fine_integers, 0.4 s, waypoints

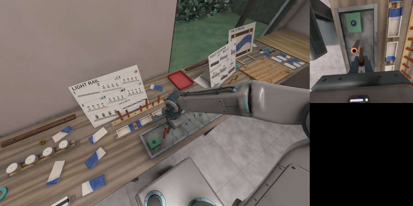R 161 398 142, 0 0 -100, 1 100 0, 16. Base. Head 60 54. Camera -40 213 717, 29 51 -81, 87 -50 0
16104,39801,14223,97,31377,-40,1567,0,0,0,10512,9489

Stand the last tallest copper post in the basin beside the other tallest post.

16122,39816,14307,97,31488,-83,2566,-2,1,2,10506,9490
